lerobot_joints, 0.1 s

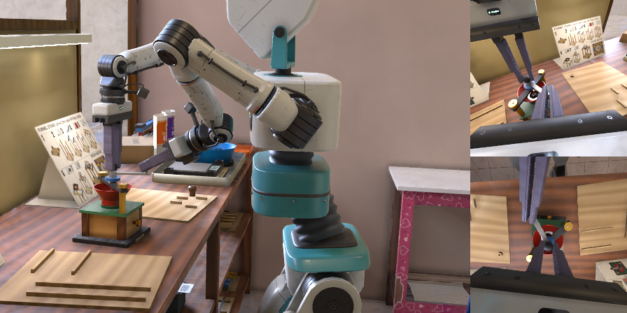R joints 118 10 -116 75 -57 79 75, 505 -36 201, 0 1 -100, 32 95 1, 22. L joints 124 1 -123 135 -149 73 133, 422 -66 194, 78 -39 -48, -45 -89 0, 6. Torso joints 322. Base. Camera 170 1712 573, 1 -98 -19, -100 -1 3
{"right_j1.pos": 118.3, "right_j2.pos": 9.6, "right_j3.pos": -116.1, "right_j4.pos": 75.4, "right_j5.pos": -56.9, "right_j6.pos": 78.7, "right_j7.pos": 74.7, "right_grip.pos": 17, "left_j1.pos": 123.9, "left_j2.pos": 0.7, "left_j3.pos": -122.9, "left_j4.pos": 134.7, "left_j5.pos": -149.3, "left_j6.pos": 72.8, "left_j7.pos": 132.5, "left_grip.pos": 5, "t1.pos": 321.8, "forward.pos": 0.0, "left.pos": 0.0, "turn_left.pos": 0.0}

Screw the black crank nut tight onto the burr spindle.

{"right_j1.pos": 120.2, "right_j2.pos": 8.4, "right_j3.pos": -119.4, "right_j4.pos": 74.6, "right_j5.pos": -53.4, "right_j6.pos": 77.5, "right_j7.pos": 99.3, "right_grip.pos": 7, "left_j1.pos": 123.5, "left_j2.pos": 0.8, "left_j3.pos": -123.4, "left_j4.pos": 134.2, "left_j5.pos": -149.2, "left_j6.pos": 71.9, "left_j7.pos": 132.2, "left_grip.pos": 0, "t1.pos": 321.5, "forward.pos": -0.2, "left.pos": -0.1, "turn_left.pos": 0.0}
